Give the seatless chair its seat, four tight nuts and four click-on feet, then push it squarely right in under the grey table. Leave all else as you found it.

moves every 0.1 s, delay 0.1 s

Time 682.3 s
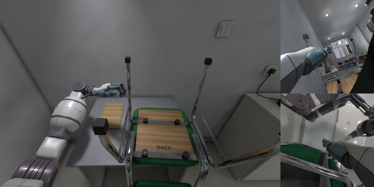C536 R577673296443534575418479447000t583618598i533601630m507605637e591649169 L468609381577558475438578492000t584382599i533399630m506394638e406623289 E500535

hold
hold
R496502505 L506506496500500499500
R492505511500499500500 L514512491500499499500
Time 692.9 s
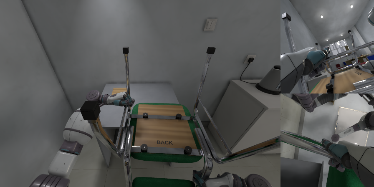C536 R563668315443534575418480446000t586617597i532547578m507550570e589654184 L491617371579556476441580491000t571377596i533442571m507444568e416635279 E500535

B446506500
B454505500
B462504500
B472503499
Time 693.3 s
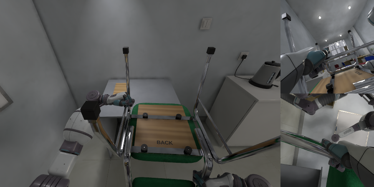C536 R564668316443534575418480447000t586617597i532547578m507550570e589654185 L491617371579556477441580491000t571377596i533442571m507444568e416635280 E500535

B482502499
hold
hold
hold
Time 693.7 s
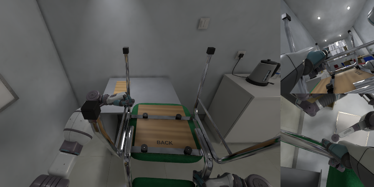C536 R564668316443534575418480447000t586617597i532547578m507550570e589654185 L491616371579556477441580491000t571377596i533442571m507444568e416635280 E500535

hold
hold
hold
R498492501499500500500 L497494501499499500500 B500500500
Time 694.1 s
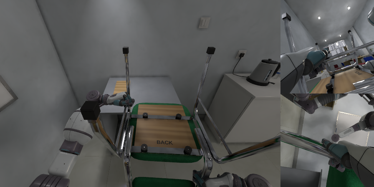C536 R563668315443534575418480446000t586617597i532547578m507550570e589654184 L491617371579556476441580491000t571377596i533442571m507444568e416635279 E500535

R495485506498499500500 L493491508498499500500
R492471513495498501500 L486481517495499501500
R489457518492497500500 L482469523494498502500
R489445519491497500500 L477462526492497503500
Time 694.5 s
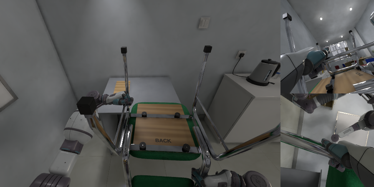C536 R562667317442535574419479446000t587616597i532546577m507550570e590654187 L489617373581554476442581488000t571377596i533443570m507444567e416634281 E500535

R488442520490497500500 L476462528492497503500
R489441518488497501500 L478464528491497503500
R492443514486497501500e521494542 L482470527489498503500
R496439508484498501500e523491539 L488473525486498503500
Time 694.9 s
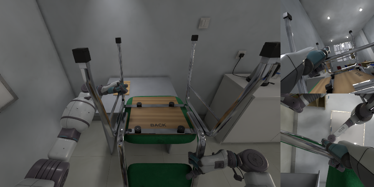C536 R556646327439544566421472446000t586617597i532546577m507550570e598654202 L481604386582550472443578475000t571377596i533443570m507444567e415625290 E500535

R499435502482499501500e528487537 L493475522484499503500
R502432497481500500500 L497478519483500503500
R504431496480500500500 L499480516483500503500
R504430497479500501500 L498482514482500503500
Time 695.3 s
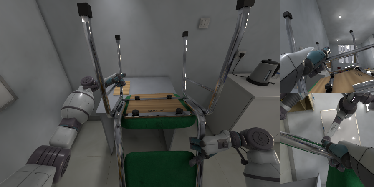C536 R554625330438558553422461452000t586616598i532546577m507550570e608649217 L478598395582542461443570457000t571377596i533443570m507444567e416616298 E500535

R503430499479500501500 L497482512482500503500
R500431500480500501500 L495484511482500503500
R497432501480501500500 L492486509483500503500
R494435503480501500500e518472548 L488490506483499503500i501497498
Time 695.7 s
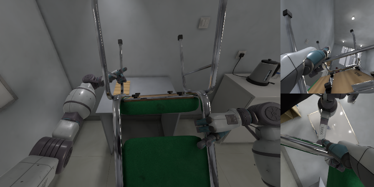C536 R554604330438569537422450463000t586617598i531546577m507550570e620639235 L478594400582532452443558442000t571377596i532443571m507444568e417610303 E500535

R491437505480501501500e513471548 L484492505482499503500
R488439507479501501500i501503497e512468548 L482494503482500503500
R488439509480501500500 L481493502483500503500
R489438510480501500500 L481493499483500503500
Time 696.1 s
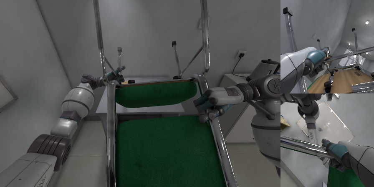C536 R549580333438577514422441479000t585617598i531545577m507550569e625627255 L474592403581516444442538427000t571377596i533443570m507444568e415608304 E500535

R489437511480502500500 L482492497482500502500e483499494
R489437512480503500500 L482491494482499502500e480502491
R489437513481503500500 L482490491483499503500e479505488
R491438511481502500500 L483489486483500503500e478509484
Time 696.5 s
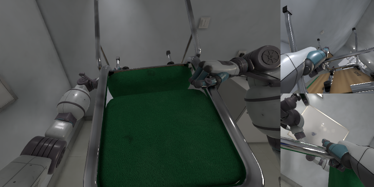C536 R543560338439579492421438496000t584617598i531545577m507550569e626613274 L468591402581499441442517420000t571377596i533443570m507444568e410610301 E500535

R494441507481502500500 L486491480482500503500e475513479
R498444502481503499500 L490492472482500503500e472518471
R502446497481503499500 L492492465483499502500e470521464
R504447494482503499500 L494491459483499502500
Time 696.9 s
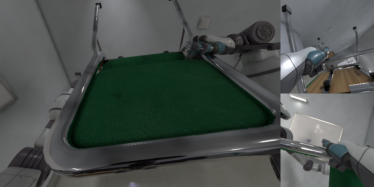C536 R538541341440574470421440512000t584617598i531545577m507550569e623600288 L464589395580484443441494419000t571377596i533443570m507444568e402616292 E500535

R504448494482504499500 L495490456482499503500
R504449496482504499500 L495489455482500503500
R504451497482503499500 L495488454482500502500
R504452499482503499500 L495486454482499502500
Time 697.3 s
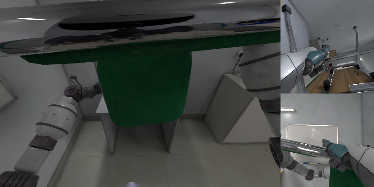C536 R538525340440563451421446528000t584618598i531545577m507550569e622591295 L463586379580469449441473424000t571377596i533443570m507444569e391625275 E500535

R504453499482503498500 L495485453482499503500e460499457
R503455498483503498500 L494483450482500503500e457494456
R501458496483503498500 L492483447482500503500e456490454
R498464494483503497500 L489486444482500503500e455486449
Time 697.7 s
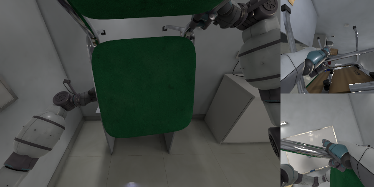C536 R537511340440547435420456541000t584618598i531545577m507550568e621584299 L463581361580456459441454434000t571377596i533443570m507444569e378628257 E500535

R495468492483503497500 L486487441482500503500e454480445
R493472491484503497500 L484487439482500503500e453474442
R493474490484503497500 L483487439482500503500e453468441
R493477491485503497500 L484486442483500503500e456463444
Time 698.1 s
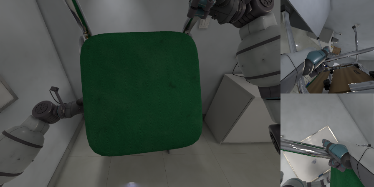C536 R533502338441527424420470551000t583618598i531545577m507550568e621583299 L459575339579446472440439449000t571377596i533443570m507444569e362623235 E500535

R494479492486503497500 L485486445483501504500
R497486495486503497500 L488489448483501504500e474472447
R499496497486503497500 L490496449483501503500e493493445
R502512501487503496500 L494509452482501503500e500500444
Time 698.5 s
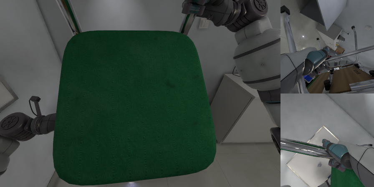C536 R528498335442506419419485557000t583618598i531545578m507550568e623584298 L454570318579441486440428466000t571377596i533443570m507444569e349612213 E500535

R505525504487503496500 L497520457482501503500e495490447
R508535507487503496500 L499526462483501503500
R509540508488502496500 L500529464483501504500
R509541508490502496500e513515476 L500530467483501504500
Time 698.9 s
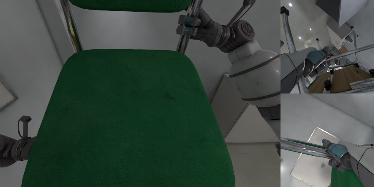C536 R527508337441488420419499559000t583618598i531545578m507550568e627594289 L454575304578438499439423482000t571377596i533443570m507444569e351612193 E500535

R508543507492502496500m501503498e513513477 L501531471485500504500
R506543505495501496500e510511480 L502534479489500504500
R506542504500501495500e507509485 L503539486492501504500t503501500
R506542504503501495500e504508487 L502543492495501504500t506502501
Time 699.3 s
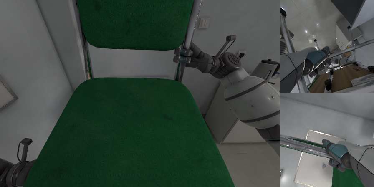C536 R529529340441470425420512558000t583618598i532546577m507550568e630605277 L454589294578439511438421499000t571377596i533442571m507444568e352609178 E500535

R507543505e502509489 L502545496496500504500t509504502
R507542504506501496500e500508491 L502546497t509504502
R507541503506501496500e500507492 L503546497497500505500
R506540503506500496500e499506494 L503546496t504502501
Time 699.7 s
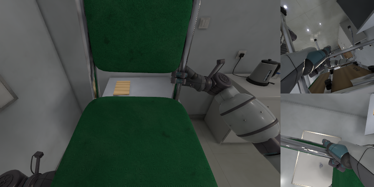C536 R530550342441465427420516558000t583618598i532546577m507550568e629613270 L456607292578439515438422504000t578380597i533442571m507444568e356614176 E500535

R506541504506500496500e499505495 L503546497497500505500
R506542504e498505496 L502547497
R506542504505501495500e498505496 L502546497497500505500
R506541504e497504497 L503546497
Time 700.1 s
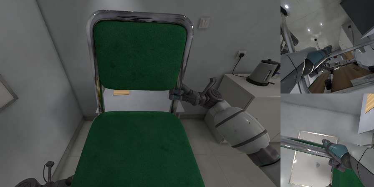C536 R531574344441464428420517557000t583618598i532546577m507550568e627620265 L457630293578439516438422506000t583382598i533442571m507444568e362621177 E500535

R506541504e496504499 L503546497497501505500
R506540504506500496500e495503501 L503545497
R506542504505500496500e495503502 L502546497497500505500
R506541504e494503503 L503546497497500505500
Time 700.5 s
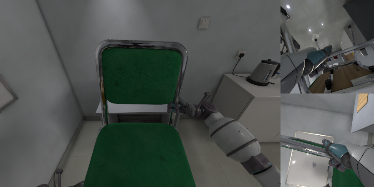C536 R533596346441462429420519557000t583618598i532546576m507550568e623625261 L458651294578439517438422508000t583382598i533442571m507444568e369629179 E500535

R506541505506501495500e493503505 L503546497
R506541505505501495500e492503507 L503546498497501505500
R506541505e490503508 L503546498
R505539505506500496500e490501510 L503544497497500505500
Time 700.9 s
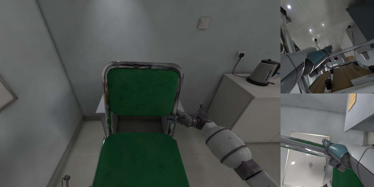C536 R534617348441460430420520556000t583618598i532546576m507550568e618630261 L460671294578440518438422510000t584382598i533442571m507444568e377636183 E500535

R505536505506500496500e490500512 L503540497
R504526504506500495500e493498512 L502531497497500505500
R504515503e497497510 L502521497
R503502502507500496500e502494508 L501509497
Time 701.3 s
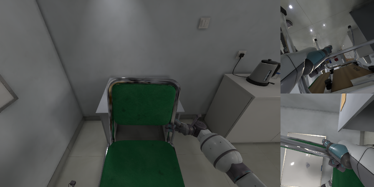C536 R535637350441459431420521556000t583618598i532546576m507550568e611633262 L461689295578441520438423512000t584382597i533442571m507444568e384642187 E500535

L500502496
L500497496499501504500
hold
hold
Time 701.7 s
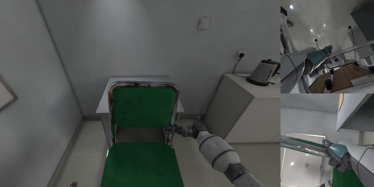C536 R535640350441459431420521555000t583618598i532546576m507550568e610634263 L461692295578441521438422512000t584382597i533442571m507444568e385644189 E500535

R502491501 L499498496
R502496500e502505500 L499502495e494501495
R502502500506501496500e499515498 L499508494e495507493
R502507500e498522498 L500513494e495512493
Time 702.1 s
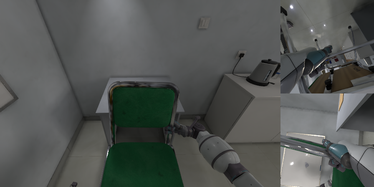C536 R535640350441459430420521555000t583618598i532546576m507550568e609635263 L461693295578441520438422512000t584382597i533442571m507444568e386644188 E500535

R503508501e498523500 L500515496e495514495
R503512501e498524501 L500520497e496517497
R502516501e497524502 L499524497e497518498
R502514501e499522503 L499521497e496517497
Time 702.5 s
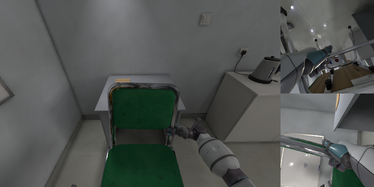C536 R535641347441459431420522556000t583618598i532546576m507550568e605638259 L461693292578441521438422512000t584382597i533442571m507444568e387644185 E500535

R502510501e501520503 L500517497e494515496
R502508502e503518504 L500516497e493514496
R502509502e503518504 L500517497e494515496
R503510501e503519503 L500518497e494515496
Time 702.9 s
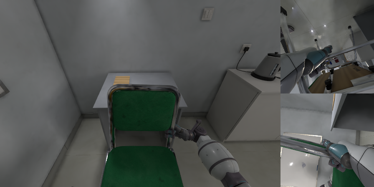C536 R535642345441458431420522556000t583618598i532546576m507550568e602640256 L461694290578441521438422512000t584382597i533442571m507444568e388643183 E500535

R503509501e503519503 L500516497e494515496
R503510501e503518503 L499516497e494514496
R502509502e504517504 L499516497e493514496
R502509502e504518504 L499516497e493514496
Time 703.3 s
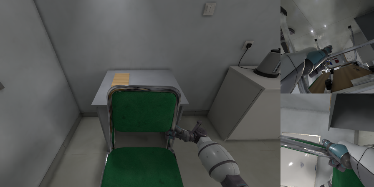C536 R536642343441459431420522556000t583618598i532546576m507550568e600641253 L461694287578441520438422512000t584382597i533442571m507444568e389643182 E500535

R502509502e504519504 L500517497e493515496
R502510501e504519504 L500518497e493515496
R502509501e505519503 L500517497e493515496
R503509502e505519504 L500516497e493515496
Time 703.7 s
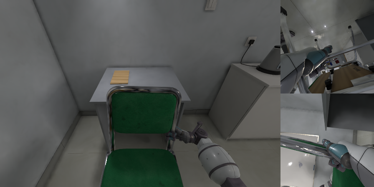C536 R535642341441458431420522556000t583618598i532546576m507550568e599642251 L461694285578441521438422512000t584382597i533442571m507444568e390643180 E500535

R503509502e505520504 L500517497e493515496
R502511502e504521504 L499518497e493516496
R502511502e504521504 L499518497e493516496
R502509502e505521504 L499517498e493515496
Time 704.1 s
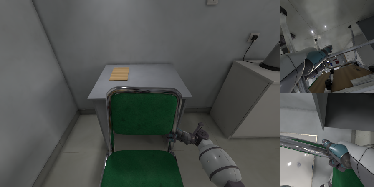C536 R535641338441458431420522556000t583618598i532546576m507550568e598642248 L461693283578441520438422512000t584382597i533442571m507444568e390642177 E500535

R502509502e504521504 L500518498e493516497
R502509502e504522504 L500517497e493515496
R503508501e505522503 L500515497e492515495
R503503501e506522503 L499511498e490514494
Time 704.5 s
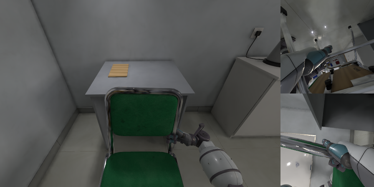C536 R535640335441458431420522556000t583618598i532546576m507550568e597643245 L461692280578441520438422512000t584382597i533442571m507444568e391641174 E500535

R503498501e506517504 L499506498e490510494
R502493502e504508506 L500501497e493504495
R502489502508500496500e503498507 Le494497496
R502488501
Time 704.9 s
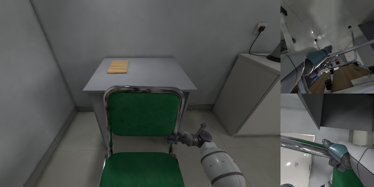C536 R536636333441458431420522556000t583618598i532546576m507550568e597644242 L461688277578441520438422512000t584382597i533442571m507444568e390639171 E500535

hold
hold
L499497497
R502492502 L498499499
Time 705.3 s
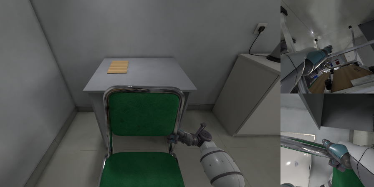C536 R535636333441459430420521555000t583618598i532546576m507550568e596644242 L461688278578441520438422512000t584382597i533442571m507444568e390639171 E500535

R501494504507501495500 L498504502499501503500
R498499508507502493500 L497512507499502502500
R496504513507502492500 L496521513500503501500
R495508514507502492500 L495526516500503501500
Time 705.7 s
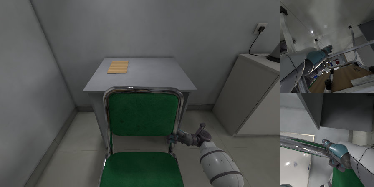C536 R535638334440460431420522556000t583618598i532546576m507550568e595644243 L461691280577440520437423512000t584382597i533442571m507444568e392641175 E500535

R496509513507502493500 L496526514499502501500
R498508508507502494500 L497522509499502502500
R500506504 L499517503
R501503502 L500511499
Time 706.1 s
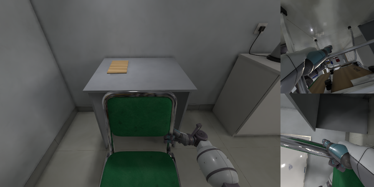C536 R532646338437462432422525558000t583618598i532546577m507550568e593643247 L459703286575436517434426513000t584382597i533442571m507444568e397647188 E500535

R501500501 L501507497
R499498500507500495500 L500506496
Lt496498500
L500502498t494497500
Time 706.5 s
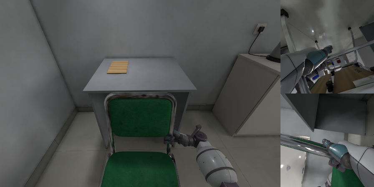C536 R532649340436464432424525559000t583618598i532546576m507550568e592643249 L459706287577439517436424514000t584382598i533443570m507444568e398647191 E500535

R498495498
L500501498500500500500t495498499
L501495500
Lt496498499
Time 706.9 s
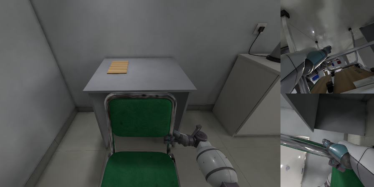C536 R533649340435465432424525560000t583618598i532546576m507550568e592643249 L459707287578440517437423514000t579380598i533443570m507444568e397647191 E500535

Lt495498499
Lt495498499
L501495500500500500500
hold
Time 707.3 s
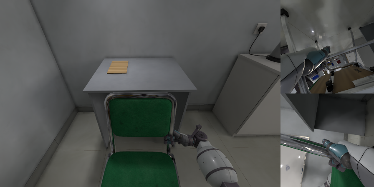C536 R533649340435465432424525560000t583618598i532546576m507550568e592643249 L459706287577439517437424514000t574378596i533443570m507444568e397647190 E500535

hold
Lt503502501
Lt507503502
L501495500500500500500t509504502
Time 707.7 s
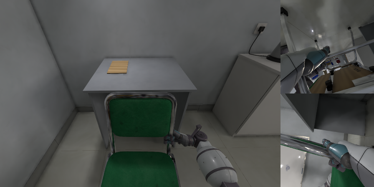C536 R533649340435464432424525560000t583618598i532546576m507550568e592643249 L459705287576438518436425514000t574378596i533443570m507444568e398647190 E500535

Lt508504502
hold
hold
R498499498i500501494m500502495 L500500500i500498495m500498495
Ri500501504m500500506 Li500501503m500501504
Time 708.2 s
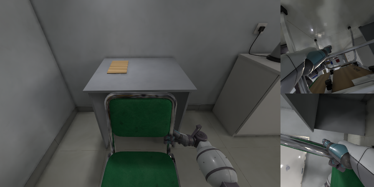C536 R533649340435464432424525560000t583618598i532546576m507550568e592643249 L459705287575437519434426514000t582381597i533443570m507444568e398647189 E500535

Ri500513531m500507536 Li499497530m500498534
R497496497i501543551m500535562 Li500470555m500471563
Ri501554544m500548555 Li500460550m499449561
Ri502549524m500542531 L501499499i501465527
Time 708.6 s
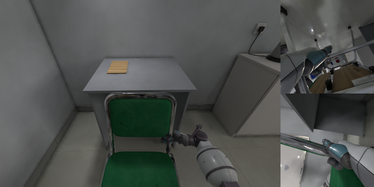C536 R533650340435466432424526560000t583618597i532556606m507556606e593642249 L459705287576438519435425514000t583381598i532440602m507444603e398647190 E500535

Rt500499502i503538507m500521510 Li501483508
Ri504525501m500513503 Lt501501501i501490503m500491501
Rt501498503i504517500
Ri504508500 Li500496500
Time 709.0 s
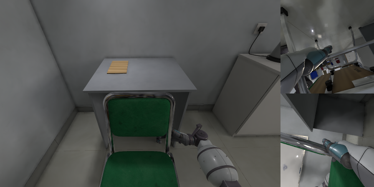C536 R533650340435468432424527560000t583619597i532606630m507598637e593642250 L459705287576438519436425514000t583382598i533405629m507397637e398647190 E500535

Rt500498503i504500501
Rt499498503i504497501
Ri504494501
Ri504492501
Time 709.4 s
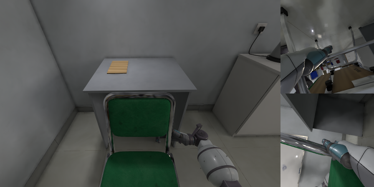C536 R533650340434468432425527560000t584618598i532615630m507605637e594642250 L459705287576438519436425514000t584382598i533399630m507395637e398647190 E500535

R496499497503498502500i504491501 L500503498501500501500t500501501
R496503499i504492501 L498510497501500503500
R497510503504497504500i504491501 L496513496501498504500
R500519507504497505500i502491500 L495513496501496505500t500499500
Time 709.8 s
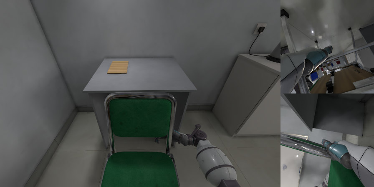C536 R533652341435468431424526559000t584616600i535607630m507605637e593642251 L458708287578440518437423513000t584383599i533399630m507395637e398647190 E500535

R503523513502500504500t500501499i501492500 L491516495t500499499
R506521519501504502500t500501498i498498499 L485520494500498502500
R514517525501510499500i497501499 L477525493
R523516529500514498500 L470528490
